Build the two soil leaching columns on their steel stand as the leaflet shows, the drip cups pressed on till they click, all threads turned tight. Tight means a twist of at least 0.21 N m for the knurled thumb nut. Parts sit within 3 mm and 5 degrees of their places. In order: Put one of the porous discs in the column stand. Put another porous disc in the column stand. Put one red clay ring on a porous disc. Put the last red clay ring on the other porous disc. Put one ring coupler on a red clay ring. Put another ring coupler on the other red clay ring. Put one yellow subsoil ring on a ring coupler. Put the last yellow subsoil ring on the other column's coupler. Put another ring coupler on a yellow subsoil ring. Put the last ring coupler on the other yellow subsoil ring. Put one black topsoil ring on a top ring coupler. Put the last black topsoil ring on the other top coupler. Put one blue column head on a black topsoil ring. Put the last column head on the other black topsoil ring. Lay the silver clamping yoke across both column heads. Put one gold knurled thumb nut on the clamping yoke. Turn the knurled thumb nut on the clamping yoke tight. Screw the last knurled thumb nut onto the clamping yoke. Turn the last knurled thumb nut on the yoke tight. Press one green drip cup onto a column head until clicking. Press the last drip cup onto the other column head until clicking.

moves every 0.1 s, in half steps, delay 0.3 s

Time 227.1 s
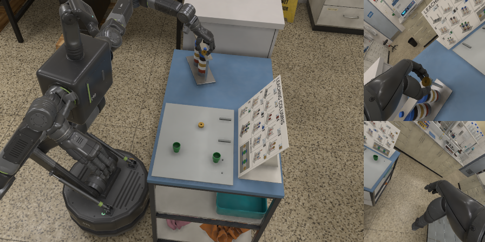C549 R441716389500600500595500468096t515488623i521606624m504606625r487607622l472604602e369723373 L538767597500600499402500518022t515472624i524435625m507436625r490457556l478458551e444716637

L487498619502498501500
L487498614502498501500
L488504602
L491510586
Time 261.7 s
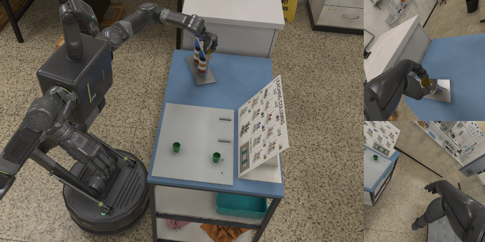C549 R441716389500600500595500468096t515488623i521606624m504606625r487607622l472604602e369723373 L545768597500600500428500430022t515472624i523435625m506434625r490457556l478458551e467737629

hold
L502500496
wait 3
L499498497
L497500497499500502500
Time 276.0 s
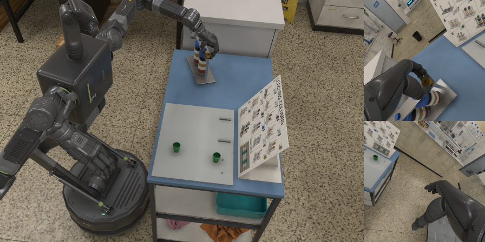C549 R441716389500600500595500468096t515488623i521606624m504606625r487607622l472604602e369723373 L545773597499600500401499511020t516471624i524435625m505437625r490458556l478458551e451719635

L499498497500560500500
L499498497500560500500
L499498497500562500500t499474490r500499499
L499498497500562500500
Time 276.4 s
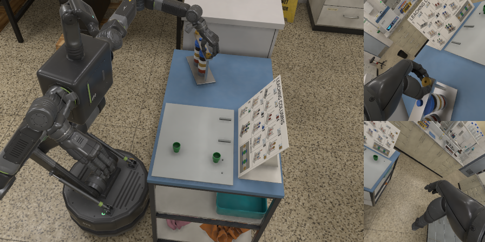C549 R441716389500600500595500468096t515488623i521606624m504606625r487607622l472604602e369723373 L545773597500600500414500551020t517471624i524435625m505437625r490458556l478458551e452720635

L497498497502558501500
L497498497502546501500t496474490m501511495
L497498497502532501500
L495498498500524500500
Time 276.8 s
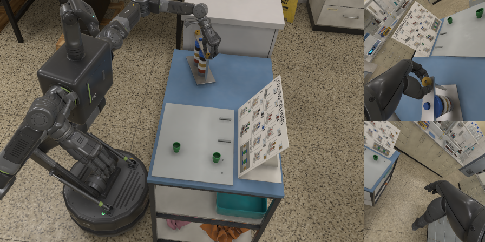C549 R441716389500600500595500468096t515488623i521606624m504606625r487607622l472604602e369723373 L545773597500600499441501581020t519471624i523434626m505438625r490457556l478458551e458728634

L495498498500522500500t493474490
L499496497500494500500
Lt492474489i499514495
hold
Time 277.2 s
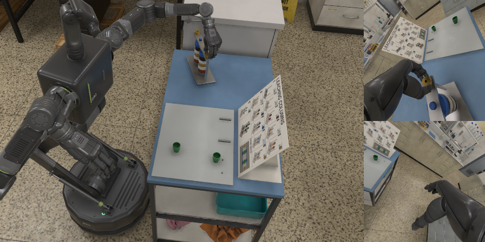C549 R441716389500600500595500468096t515488623i521606624m504606625r487607622l472604602e369723373 L545773597501600499463501593020t521471624i523435625m505438625r490457556l478458551e464735631

L502498501
hold
Lt495485495i499507498m500507497
Lt499499500i500501500m500501500
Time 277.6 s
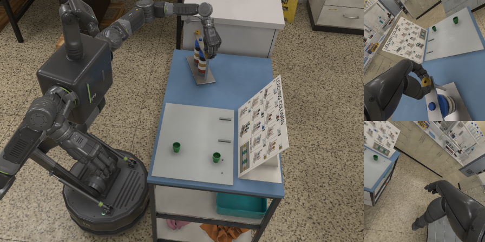C549 R441716389500600500595500468096t515488623i521606624m504606625r487607622l472604602e369723373 L545773597501600499461501592020t518471624i524436625m506436625r490457556l478458551e463734631

Lt500501500i500499500m500499500
Lt500501500i500499500m500499500
Lt499501500i500498500m500498500
Lt499502500i500498500m500497500
Lt498504500i499495500m500495500r500501502l500501501
Lt497503500i499496500r500502506l501503503
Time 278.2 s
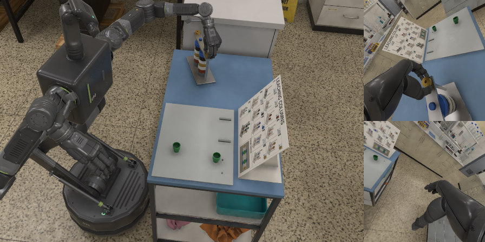C549 R441716389500600500595500468096t515488623i521606624m504606625r487607622l472604602e369723373 L545773597501600499461501592024t519473624i525434625m506434626r490457556l478458551e463734631

Li499498500r500501504l501502506
Lr500502504l500501504
L501490498t499502500i500498500m500498500r500501505l500500502
L500474496l500500502
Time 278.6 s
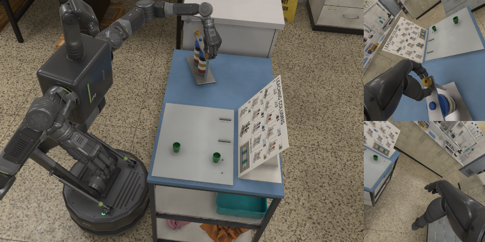C549 R441716389500600500595500468096t515488623i521606624m504606625r487607622l472604602e369723373 L545773597501600499461501592032t517477624i524430625m506430626r490459559l478460553e463734631

L502462481500498500500t499504500i500495500m500496500r500499503
L501464452502496501500t500506500i500495500m500495500r500500502
L502476420502494501500t500505500r500500501l501500502
L503492394500488500500i500498500
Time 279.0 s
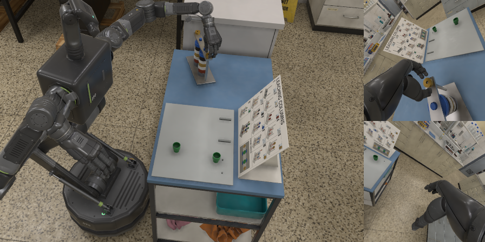C549 R441716389500600500595500468096t515488623i521606624m504606625r487607622l472604602e369723373 L545770596501600499461501592036t515478624i524428626m506428626r490460565l478460557e463734631

L503504383498482499500
L503514379500478500500l500501501
L505518380500476500500
L507522381500474500500
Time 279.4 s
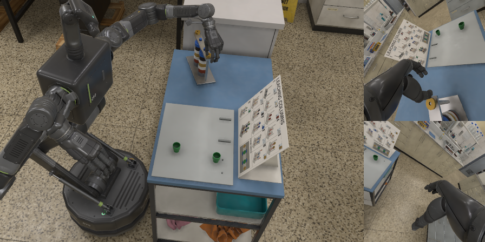C549 R441716389500600500595500468096t515488623i521606624m504606625r487607622l472604602e369723373 L545767580500600500455500589046t515484624i524423626m506423626r490460566l479460559e467736629

L507526381498472499500
L505528380498472499500e550532452
L504528382498470499500
L503530383500468500500
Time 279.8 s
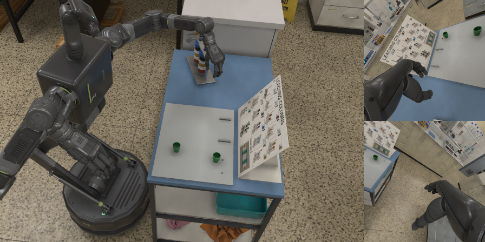C549 R441716388500600500595500468096t515488623i521606624m504606625r487607622l472604602e369723373 L546771556500600501440500580046t515484624i524423626m506423626r490460566l478461560e474743623

L505532384500468500500
L505532384500470500500
L505534384500470500500
L504534386500470500500
